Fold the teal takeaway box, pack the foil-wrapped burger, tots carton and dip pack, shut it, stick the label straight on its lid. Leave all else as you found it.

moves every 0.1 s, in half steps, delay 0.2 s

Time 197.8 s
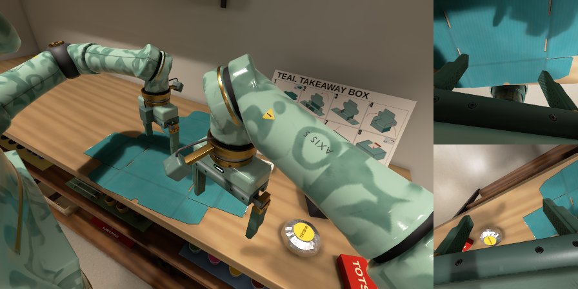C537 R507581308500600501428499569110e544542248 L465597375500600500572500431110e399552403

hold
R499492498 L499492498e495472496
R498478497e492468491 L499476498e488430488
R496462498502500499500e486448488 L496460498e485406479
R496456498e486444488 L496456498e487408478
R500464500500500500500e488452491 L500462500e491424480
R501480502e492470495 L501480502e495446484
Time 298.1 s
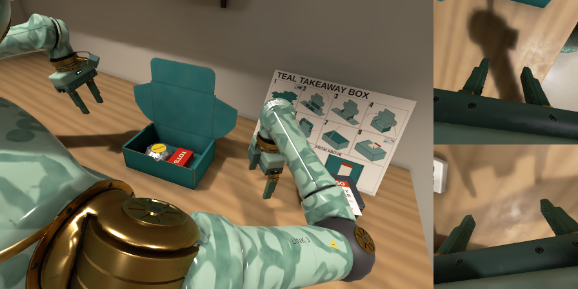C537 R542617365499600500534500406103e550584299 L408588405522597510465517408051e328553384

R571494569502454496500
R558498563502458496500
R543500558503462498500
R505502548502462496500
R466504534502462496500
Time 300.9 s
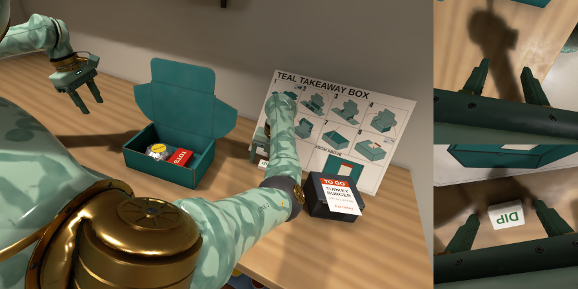C537 R549628389500600500592500460085e535586320 L408588405522597510465517408051e328553383

R499500498500500500497
hold
R499498498500500500497
R500498500
R500498500500500500497
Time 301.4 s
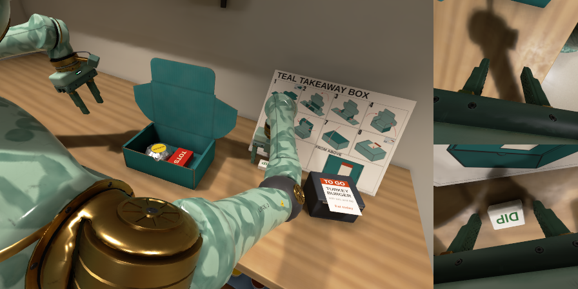C537 R549628389500600500592500460079e535586320 L408588405522597510465517408051e328553383

hold
R499500498502500499497
hold
R502498499500500500497
R502498499
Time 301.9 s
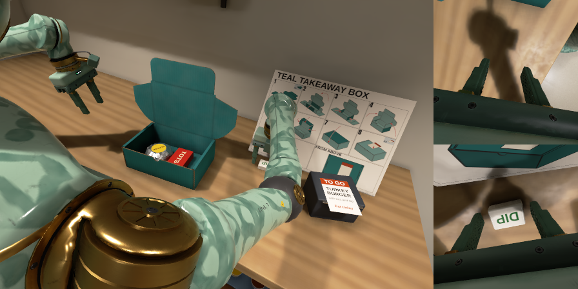C537 R549628389500600500592500460073e535587319 L408588405522597510465517408051e328553383

R500500500500500500497
R499500498
R499498498500500500497
hold
R500498500500500500497
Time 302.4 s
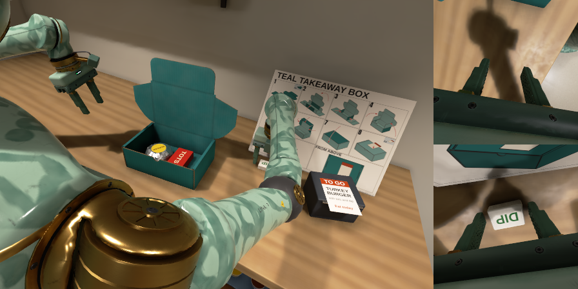C537 R550628389500600500592500460064e535586320 L408588405522597510465517408051e328553383

hold
R499500498500500500497
hold
R500498500500500500497
R500498500
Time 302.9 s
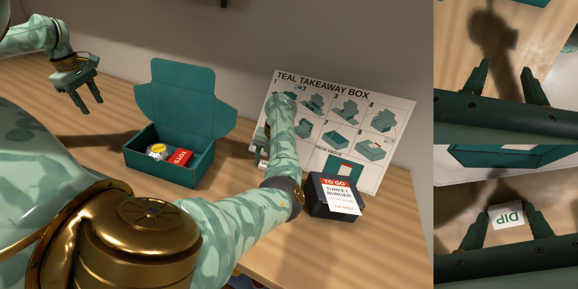C537 R550628389500600500592500460055e535586320 L408588405522597510465517408051e328553383

R499498498500500500497
hold
R500500500500500500497
R500500500
R500500500500500500497
